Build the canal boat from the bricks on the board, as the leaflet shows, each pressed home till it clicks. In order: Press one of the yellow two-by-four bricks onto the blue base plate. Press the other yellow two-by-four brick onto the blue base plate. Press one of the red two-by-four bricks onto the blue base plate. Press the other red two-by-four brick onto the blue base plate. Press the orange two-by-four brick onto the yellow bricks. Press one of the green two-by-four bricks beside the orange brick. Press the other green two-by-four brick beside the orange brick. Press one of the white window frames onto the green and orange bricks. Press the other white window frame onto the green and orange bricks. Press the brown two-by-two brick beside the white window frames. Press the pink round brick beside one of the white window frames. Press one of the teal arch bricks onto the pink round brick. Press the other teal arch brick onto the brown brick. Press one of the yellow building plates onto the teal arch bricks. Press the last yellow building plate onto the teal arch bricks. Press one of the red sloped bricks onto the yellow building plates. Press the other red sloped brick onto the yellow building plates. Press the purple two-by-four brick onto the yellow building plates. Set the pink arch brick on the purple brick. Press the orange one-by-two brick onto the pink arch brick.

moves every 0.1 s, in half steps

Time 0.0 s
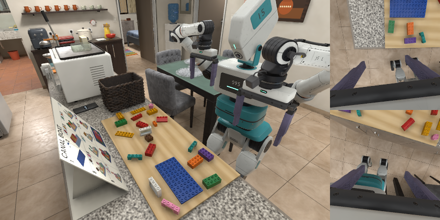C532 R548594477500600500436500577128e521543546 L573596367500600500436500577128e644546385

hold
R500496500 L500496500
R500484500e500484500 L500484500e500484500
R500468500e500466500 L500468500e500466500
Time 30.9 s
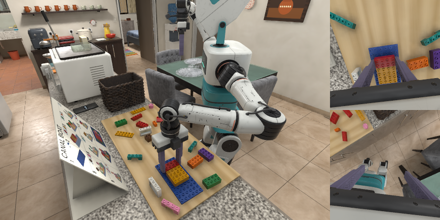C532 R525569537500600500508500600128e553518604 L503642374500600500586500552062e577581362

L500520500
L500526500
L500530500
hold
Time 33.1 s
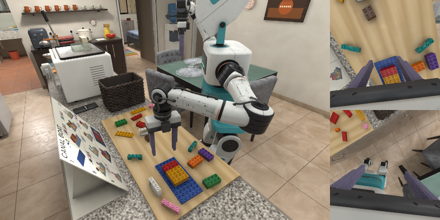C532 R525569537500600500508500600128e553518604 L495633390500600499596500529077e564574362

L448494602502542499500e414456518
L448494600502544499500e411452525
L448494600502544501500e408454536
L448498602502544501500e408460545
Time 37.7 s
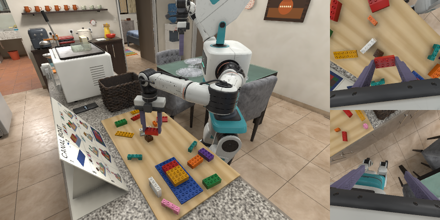C532 R525569537500600500508500600128e553518604 L484630414499600501599501484062e542563369

L557502392499464498500
L555504395498464499500
L555506393498466499500
L555504393498466499500
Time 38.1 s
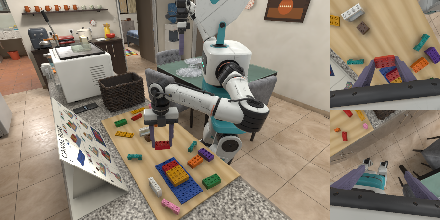C532 R525569537500600500508500600128e553518604 L494631393499600501600501508062e563574363

L557506392498464499500
L557506392498464499500
L555508393499466498500e562542507
L555510393499466498500e556528508
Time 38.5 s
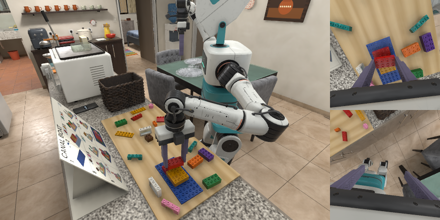C532 R525569537500600500508500600128e553518604 L508633367500600501593500537062e579583363

L550512404498468501500e550508508
L540514423498474499500e536494505
L525510452498484499500e521492503
L509504479e511496501
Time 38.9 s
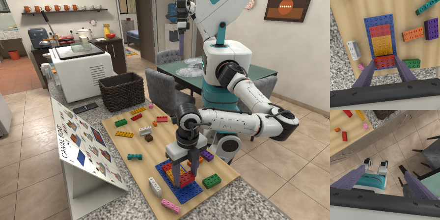C532 R525569537500600500508500600128e553518604 L516635353500600500586500552062e588584364

Le500502500
hold
hold
L498510501
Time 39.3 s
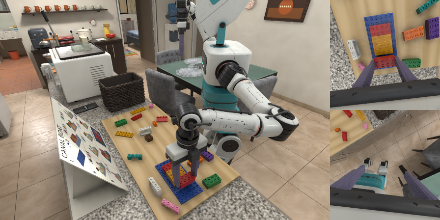C532 R525569537500600500508500600128e553518604 L515635353500600500586500552062e588584364

L498522501
L498526501
L501524502
L499518502
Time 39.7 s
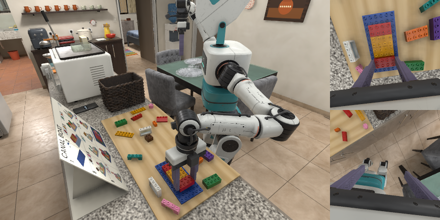C532 R525569537500600500508500600128e553518604 L515641353500600500586500552062e588584364

L499510502
L499506502
L500506500
hold
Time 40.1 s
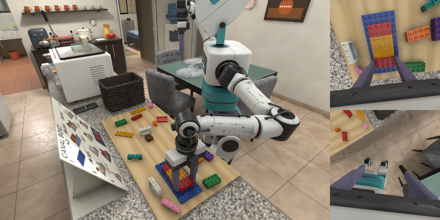C532 R525569537500600500508500600128e553518604 L515642353500600500586500552062e589584364

hold
L500512500
L500520500
L500526500
L500530500
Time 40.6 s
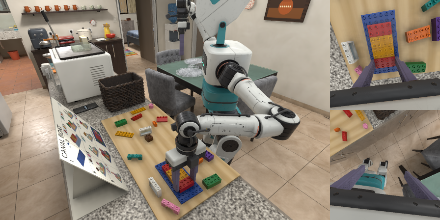C532 R525569537500600500508500600128e553518604 L515643353500600499586501552063e589584364

hold
hold
L500512500
L500502500
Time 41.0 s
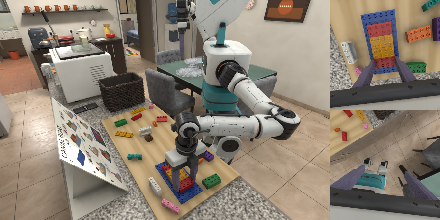C532 R525569537500600500508500600128e553518604 L515643353500600499586501552062e589584364

L500500500
hold
hold
hold
L500500500501500502512
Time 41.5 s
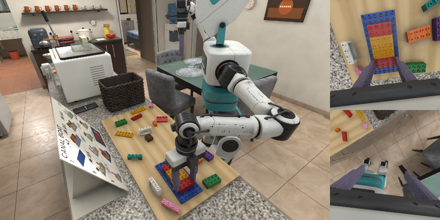C532 R525569537500600500508500600128e553518604 L515643353500600499586500552062e589584364

hold
hold
L500500500502500499500
hold
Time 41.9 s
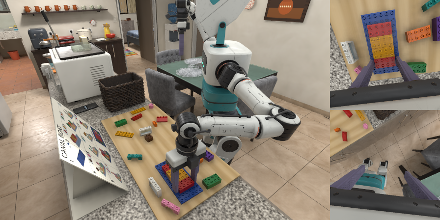C532 R525569537500600500508500600128e553518604 L515643353500600500586501552070e589584364

hold
L500496500
L501476504500504500500
L503458510500512500500e498506501
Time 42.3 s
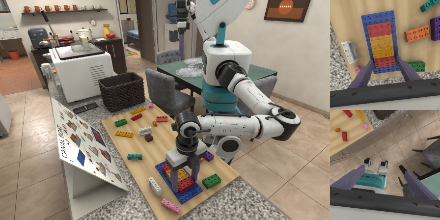C532 R525569537500600500508500600128e553518604 L515641354500600500586500551074e589584364

L510464524500534500500
L518480537500556500500
L524492545499564498500e524488504
L522498546500566500500
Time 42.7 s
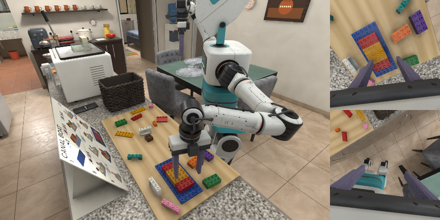C532 R525569537500600500508500600128e553518604 L519635361500600500599500517074e592584365

L522502546500566500500e526484506
L522502546500566500500
L522502546500566500500
L522504546502566499500
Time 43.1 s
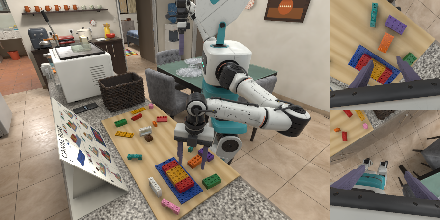C532 R525569537500600500508500600128e553518604 L523635371499600499594500467074e598582366

L522506546501566498500e518504506
L522508544499562498500e516510506
L516510537500552500500
L511510528502540499500
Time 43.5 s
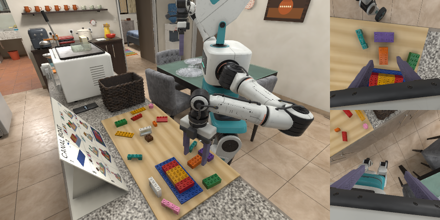C532 R525569537500600500508500600128e553518604 L528637379500600499573500431074e601583368

L508506514502522499500
hold
hold
hold
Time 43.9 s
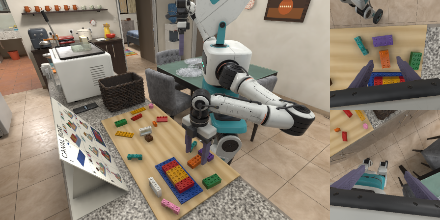C532 R525569537500600500508500600128e553518604 L529638382500600500562500422074e602583368

L500520500500498500471
L500536500
L502532499
L500520500
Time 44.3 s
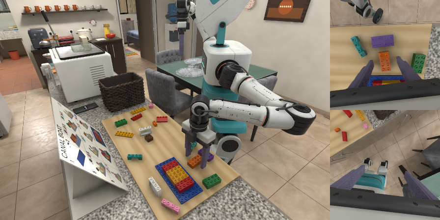C532 R525569537500600500508500600128e553518604 L529644382500600500563500422071e603582368

L500510500
hold
L500500500
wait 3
L500500500500500500460
L500500500500500500460
L500500500500500500460
hold
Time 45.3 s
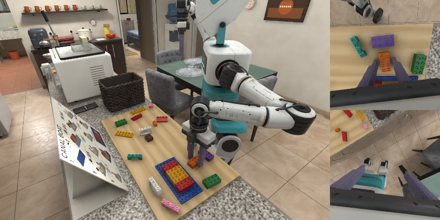C532 R525569537500600500508500600128e553518604 L529645382500600500563500422045e603582368

hold
L500500500500500500469
hold
hold
L500486500e494504500
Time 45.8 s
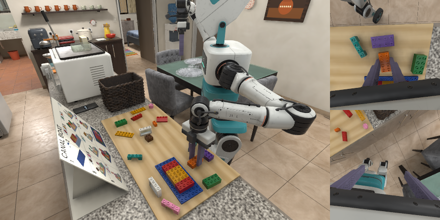C532 R525569537500600500508500600128e553518604 L529645382500600500563500422030e603582368

L498462499500496500500e491508498
L489452490500478500500
L478462479500454500500
L470474473502440499500
